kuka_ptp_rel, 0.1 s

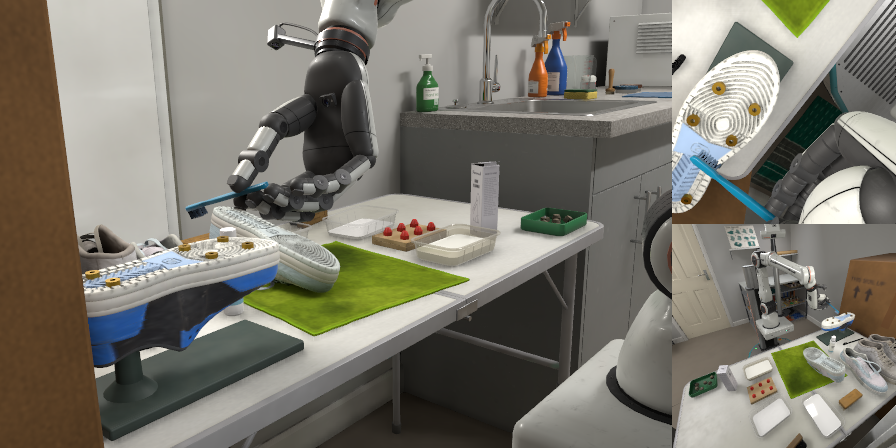R joints -18 -8 114 11 88 77, 424 323 939, -3 94 -33, -16 -33 -93, 0, tips 23 55 176, 30 76 178, 7 74 177, -17 71 171, -39 74 155. Torso joints 282. Base. Camera -112 767 1072, 66 -71 -24, -74 -67 -3

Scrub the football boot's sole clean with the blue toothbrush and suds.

PTP_REL {A1 -3.81, A2 2.28, A3 -4.62, A4 -9.52, A5 3.66, A6 3.41}
SET_thumb({thumb_x -0.9, thumb_y -7.0, thumb_z 4.0})
SET_index({index_x 0.5, index_y 4.1, index_z 2.1})
SET_middle({middle_x -1.0, middle_y 2.0, middle_z 1.1})
